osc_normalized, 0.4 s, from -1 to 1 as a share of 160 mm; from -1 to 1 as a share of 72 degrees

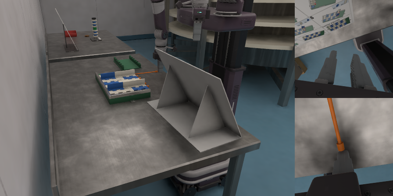R 268 -102 37, 0 0 -100, 0 -100 0, 0. L 269 258 311, -1 -1 -100, -49 -87 1, 30. Base. Camera 857 1133 520, -34 -83 -44, -93 38 0

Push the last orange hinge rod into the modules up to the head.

[0.162, 0.002, 0.005, 0.000, 0.000, 0.000, 1.00, 0.000, 0.000, 0.000, 0.000, 0.000, 0.000, 0.37, 0.000, 0.000, 0.000]
